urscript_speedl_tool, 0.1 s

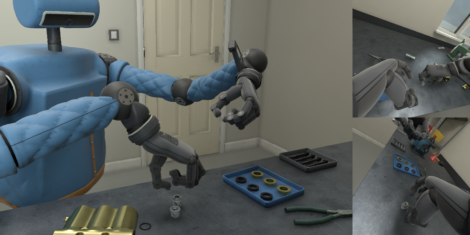R 3 325 609, 2 100 1, 100 -2 1, 14, tips 17 26 108, 26 67 109, 6 44 75, -13 40 67. L 102 212 734, -77 58 -29, -47 -20 86, 13, tips 17 -26 108, 26 -67 109, 6 -44 75, -13 -40 66. Camera 365, 0 27 96, 100 0 0

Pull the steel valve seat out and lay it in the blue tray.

speedl(in_tool([0.001, -0.005, 0.093, 0.00, 0.00, 0.00]), a=5) # right
rq_move(220) # right
set_thumb([0.000, 0.000, 0.000]) # right
set_index([0.000, 0.000, 0.000]) # right
set_middle([0.000, 0.000, 0.000]) # right
set_ring([0.000, 0.000, 0.000]) # right
speedl(in_tool([0.000, 0.000, 0.000, 0.00, 0.00, 0.00]), a=5) # left
rq_move(220) # left
set_thumb([0.000, 0.000, 0.000]) # left
set_index([0.000, 0.000, 0.000]) # left
set_middle([0.000, 0.000, 0.000]) # left
set_ring([0.000, 0.000, 0.000]) # left
